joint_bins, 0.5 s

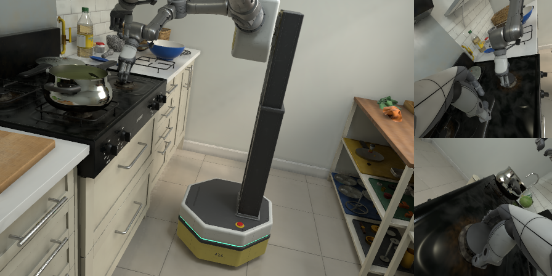R joints 83 17 -92 86 83 -33 -10, 596 198 951, 14 1 -99, -8 100 0, 73, tips 11 5 134, 26 96 135, 7 92 136, -11 46 60. L joints 111 99 -116 122 112 -37 -13, 552 383 1160, 0 0 -100, -70 72 0, 6, tips 17 -35 123, 18 -67 124, 7 -47 80, -11 -44 71. Torso joints 817. Base. Camera 46 1735 1408, 7 -91 -40, -98 -14 15

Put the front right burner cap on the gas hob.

127 127 128 127 127 128 128 142 128 128 128 128 128 128 128 128 128 128 128 128 128 128 128 128 128 128 128 14 128 128 128 128 128 128 128 128 128 128 128 128 128 128 128 128
